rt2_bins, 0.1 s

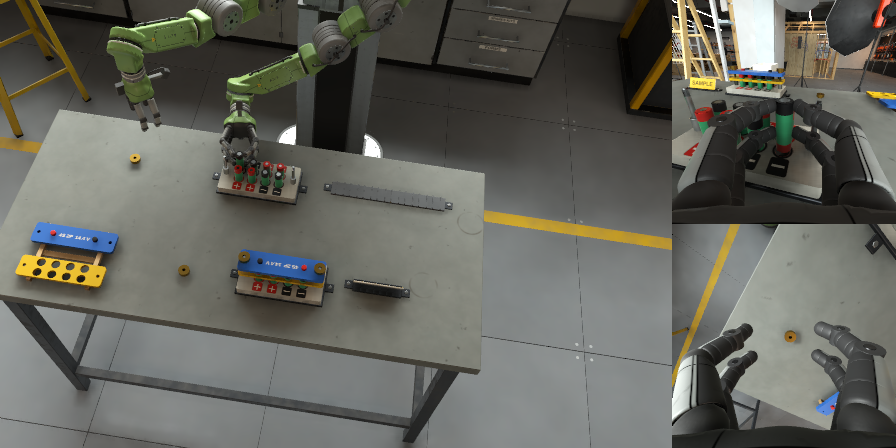R 487 -469 156, 0 0 -100, 79 61 0, 68, tips 18 -42 146, 18 42 147, -18 42 147, -18 -42 147. L 525 -201 80, 98 21 0, 21 -98 0, 15, tips 18 16 146, 18 -15 146, -18 -15 146, -18 16 146. Base. Camera 1629 131 1548, -54 -2 -84, -14 99 6

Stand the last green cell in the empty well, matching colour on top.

0 128 128 128 128 128 128 118 128 128 128 128 128 128 128 128 128 128 128 128 128 128 127 128 128 128 254 128 128 128 128 127 129 128 128 128 128 127 128 128 128 128
